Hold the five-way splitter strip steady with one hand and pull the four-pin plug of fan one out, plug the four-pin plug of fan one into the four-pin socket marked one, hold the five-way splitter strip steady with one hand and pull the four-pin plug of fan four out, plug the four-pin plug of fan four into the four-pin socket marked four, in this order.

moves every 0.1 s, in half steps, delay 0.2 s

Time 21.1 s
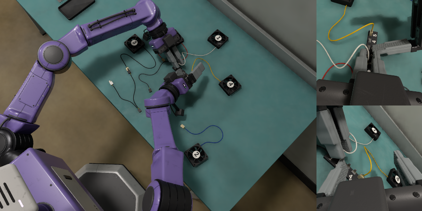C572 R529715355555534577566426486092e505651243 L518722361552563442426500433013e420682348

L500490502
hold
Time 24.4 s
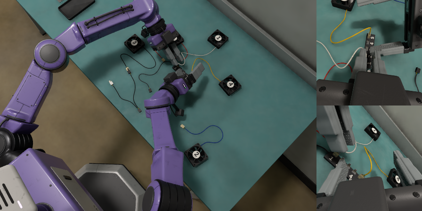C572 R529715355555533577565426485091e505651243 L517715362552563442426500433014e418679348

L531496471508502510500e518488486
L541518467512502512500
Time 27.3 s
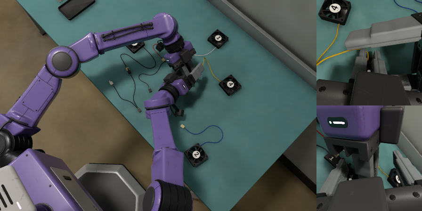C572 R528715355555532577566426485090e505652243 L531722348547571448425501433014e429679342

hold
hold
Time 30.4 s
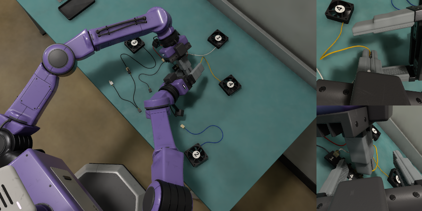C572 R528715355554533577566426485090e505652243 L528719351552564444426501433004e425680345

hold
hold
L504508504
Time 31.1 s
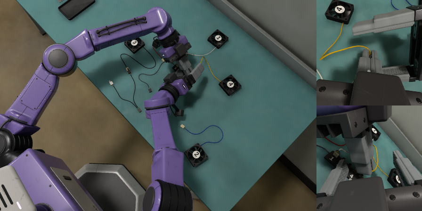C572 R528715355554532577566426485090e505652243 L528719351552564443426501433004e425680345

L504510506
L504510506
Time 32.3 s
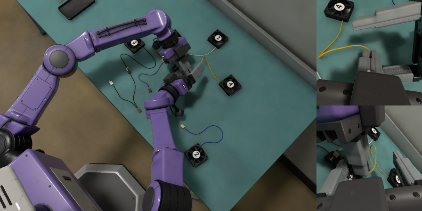C572 R528715355555532577565426485090e505652243 L528722352552563443426501433004e425682345

hold
hold
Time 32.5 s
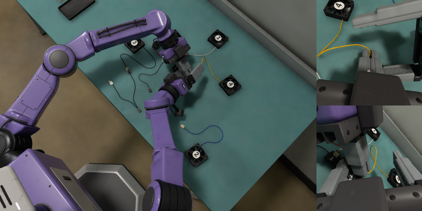C572 R528715355555532577565426485090e505652243 L528722352553563443426501433004e425682345

hold
L504514506
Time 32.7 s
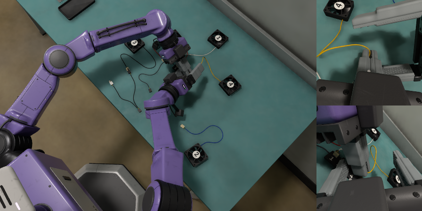C572 R528715355555532577565426485090e505652243 L528722352552563443426501433004e425682345

L504508506500500502510
L504508506500500502508
hold
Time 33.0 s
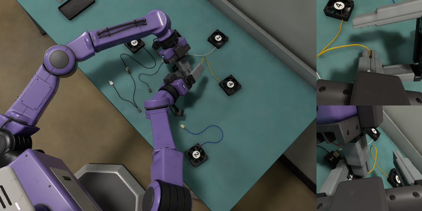C572 R528715355555532577565426485090e505652243 L528722352552563443426501433004e425682345

hold
L504502504
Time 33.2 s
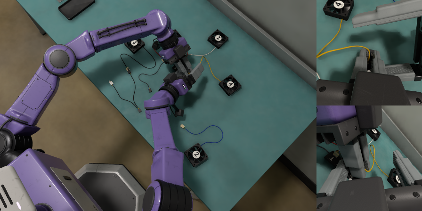C572 R528715355555532577566426485090e505652243 L528723352552564443426501433012e425682345

L502496506
L500484508498500500503
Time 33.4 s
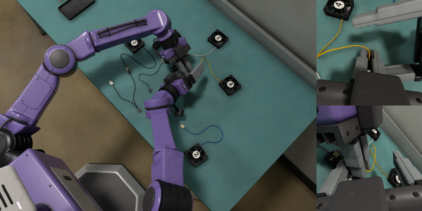C572 R528715355555532577566426485090e505652243 L528722352552564443426501433012e425682345

R504520506 L496464512
R502508506 L492446516498500500517
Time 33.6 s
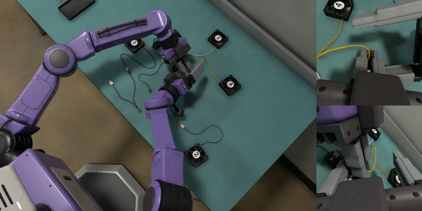C572 R528715355555533577566426485090e505652243 L528722352552564443426501433012e425682345

R500492498 L478430517
R496474486e498476480 L460422515500500502533
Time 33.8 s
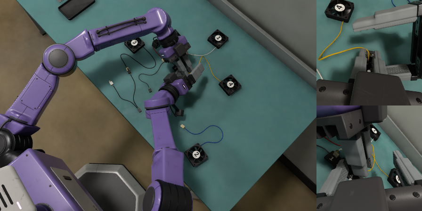C572 R528715355555533577566426485090e505652243 L527719352552564443426501433015e425681345

R487454456 L432422510
R478438426 L410426506500500500526
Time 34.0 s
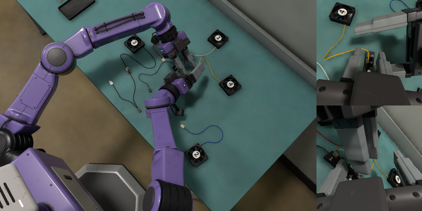C572 R529715355554534577566426486093e505651243 L526713354552563443426500433032e424678345

R472442413 L408436504
R472448417 L418450504500500500506
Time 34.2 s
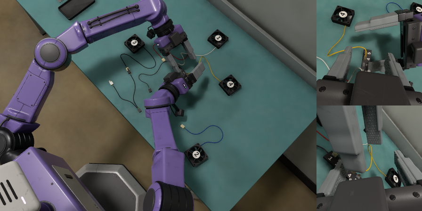C572 R528712353555534576566426487094e505648240 L522707355552564443426500432065e419674346

R481464438 L442466503
R489476458 L462480503
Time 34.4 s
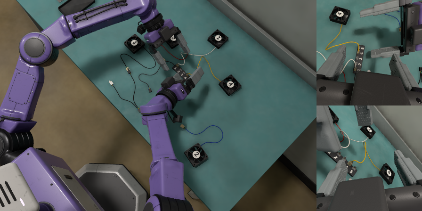C572 R525705343555534577565425486094e504639230 L511699356553564444427501432094e406669349

R493488478 L482490500
hold
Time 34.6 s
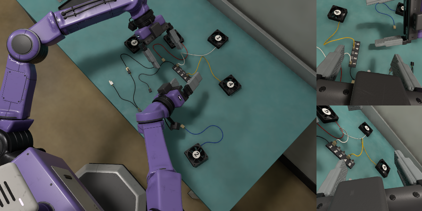C572 R523702338555534577565426486094e503636226 L506696356553564444427501432094e402668350

hold
hold
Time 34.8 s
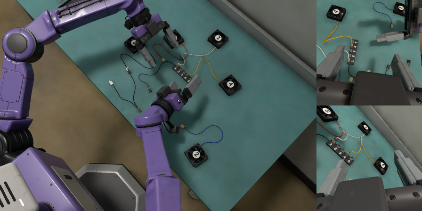C572 R523701336555534577565426486094e503636225 L505695356552564444427501432094e401668350

hold
hold
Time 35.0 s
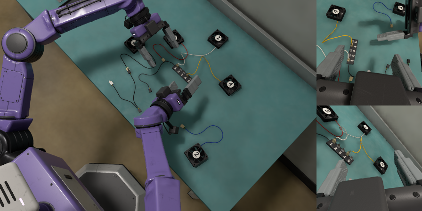C572 R523701336555534576565426486094e503635225 L505695356552564443426500432094e401667350

R500500498 L498500498
L498498496
L496496494
hold
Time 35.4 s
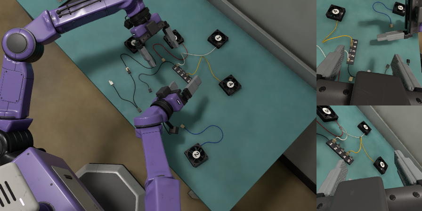C572 R523701336555534576565426487094e503635225 L505695356552564443426500432094e401667350

L498498498
hold
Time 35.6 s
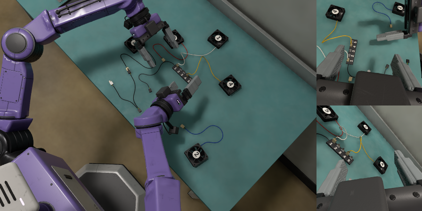C572 R523701336555534576565426487094e503635225 L505695356552564443426500432094e401667350

hold
hold
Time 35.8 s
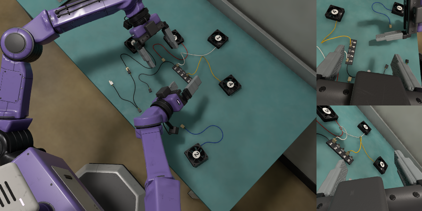C572 R523701336555534576565426486094e503635225 L504695355552564443426500432094e401667350

hold
hold
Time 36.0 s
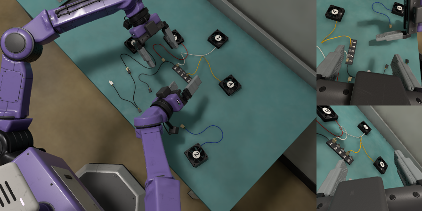C572 R523701336555534576565426486094e503635225 L504695355552564443426500432094e401667350

hold
hold
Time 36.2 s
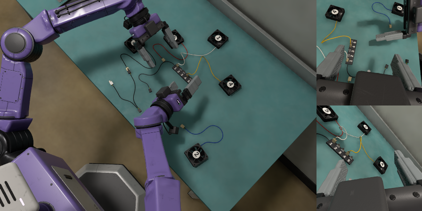C572 R523701336555534576565426486094e503635225 L504695355552564443426500432094e401667350

hold
hold
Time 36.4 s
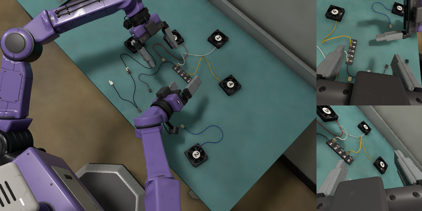C572 R523701336555534576565426486094e503635225 L504695355552564443426500432094e401667350

done
